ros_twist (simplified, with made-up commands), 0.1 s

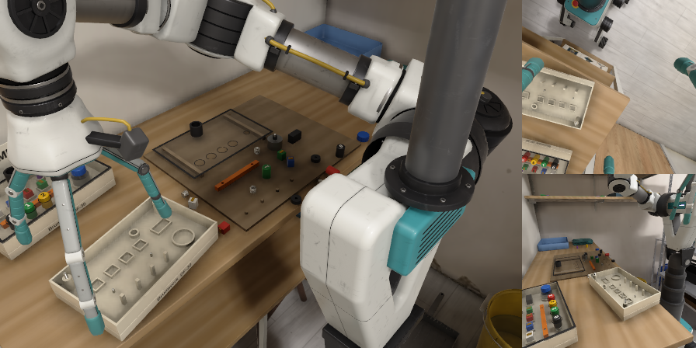R 246 267 309, 0 0 -100, 0 100 0, 175, tips 0 -96 200, 83 48 200, -83 48 200. Base. Camera -127 375 711, 54 -55 -64, -71 -70 0

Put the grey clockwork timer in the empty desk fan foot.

twist: {linear: {x: 0.035, y: -0.079, z: 0.001}, angular: {x: -0.01, y: 0.01, z: -0.35}}
gripper: {position: 0.172}
thumb: {thumb_x: 0.000, thumb_y: 0.060, thumb_z: 0.000}
index: {index_x: -0.050, index_y: -0.030, index_z: 0.000}
middle: {middle_x: 0.050, middle_y: -0.030, middle_z: 0.000}
cmd_vel: {linear: {x: 0.000, y: 0.000}, angular: {z: 0.00}}
